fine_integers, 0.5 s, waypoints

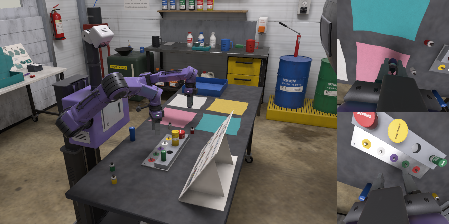R 320 110 125, 1 0 -100, 63 -78 1, 52. L 384 507 132, 0 0 -100, 2 -100 0, 23. Base. Camera 893 -1098 817, -35 85 -40, 93 37 -2
31997,10985,12517,29591,10421,71,5184,38449,50694,13204,31379,237,26,2336,0,0,0

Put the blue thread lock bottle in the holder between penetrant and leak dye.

27956,16293,12678,28916,12335,57,5484,38444,50694,13252,31377,237,33,0,-1,0,-1
